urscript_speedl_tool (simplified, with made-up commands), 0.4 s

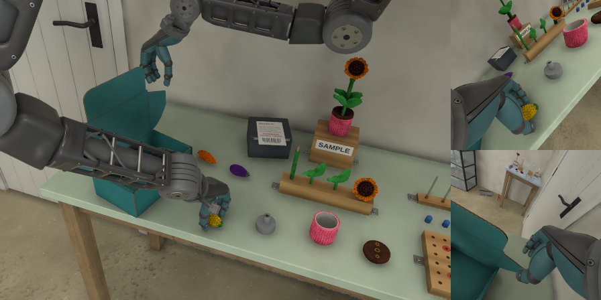R -151 454 884, 6 99 -15, -83 14 54, 39, tips 15 20 124, 21 74 126, 4 74 125, -12 75 122. L 6 655 589, -1 100 0, -55 -1 -84, 45, tips 15 -18 125, 21 -77 126, 4 -77 125, -13 -78 121. Base. Camera 1452, 3 61 79, 100 -5 0

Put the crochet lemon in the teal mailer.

right: speedl(in_tool([0.000, 0.000, 0.000, 0.00, 0.00, 0.00]), a=5)
right: rq_move(150)
right: set_thumb([0.000, 0.000, 0.000])
right: set_index([0.000, 0.000, 0.000])
right: set_middle([0.000, 0.000, 0.000])
right: set_ring([0.000, 0.000, 0.000])
left: speedl(in_tool([0.000, 0.000, 0.026, 0.00, 0.00, 0.00]), a=5)
left: rq_move(134)
left: set_thumb([0.000, 0.000, 0.000])
left: set_index([0.000, 0.000, 0.000])
left: set_middle([0.000, 0.000, 0.000])
left: set_ring([0.000, 0.000, 0.000])
set_base([0.000, 0.000, 0.000])
